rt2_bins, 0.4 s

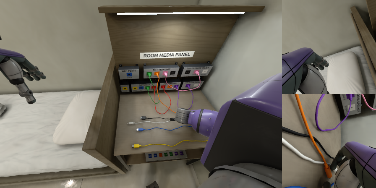R 222 -499 807, -55 -39 -74, 54 -84 5, 17, tips 18 24 107, 17 69 108, 7 44 74, -10 40 66. L 468 152 1187, 0 0 -100, -100 0 0, 96, tips 15 12 123, 21 -106 124, 4 -106 125, -13 -107 122. Base. Head -27 46. Camera 131 -36 1376, 62 -31 -72, -45 -89 0

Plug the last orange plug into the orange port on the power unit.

0 128 128 134 128 128 128 221 127 131 127 128 127 128 128 128 128 128 128 128 128 128 128 128 128 128 0 128 128 128 128 128 128 128 128 128 128 128 128 128 128 128 128 128
